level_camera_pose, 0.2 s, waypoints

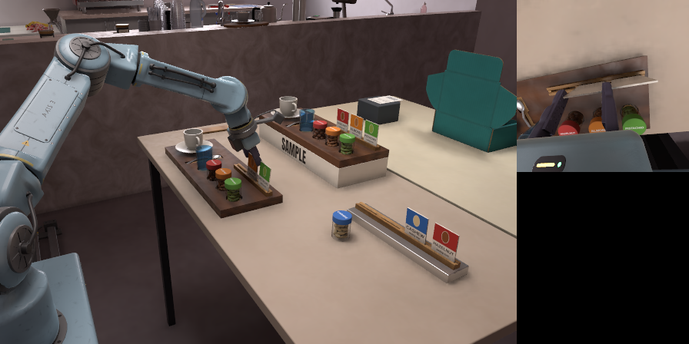R -4 449 1047, 34 92 17, 46 0 -89, 53. Base. Camera 542, 0 42 91, 100 0 0
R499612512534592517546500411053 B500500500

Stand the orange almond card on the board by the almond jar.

R499613512534592517546500411068
